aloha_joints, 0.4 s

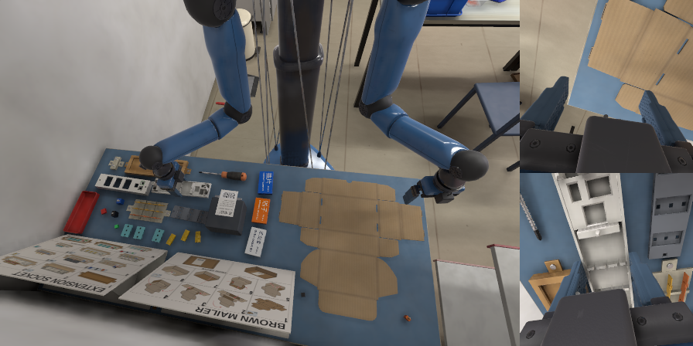R joints 54 -5 107 0 -102 -135, 271 -478 50, 0 0 -100, 99 -16 0, 57. L joints 25 -1 113 0 -112 -25, 388 360 107, 0 0 -100, 0 -100 0, 94. Torso joints 744. Base. Camera 666 -86 921, -44 -8 -89, 2 99 -10
[0.438, -0.015, 1.973, 0.000, -1.957, -0.438, 1.00, 0.944, -0.089, 1.870, 0.002, -1.777, -2.357, 0.61, 0.744, 0.000, 0.000, 0.000]

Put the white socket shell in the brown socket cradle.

[0.439, -0.015, 1.972, 0.000, -1.957, -0.439, 1.00, 1.173, -0.007, 1.815, 0.000, -1.809, -2.576, 0.56, 0.744, 0.000, 0.000, 0.000]
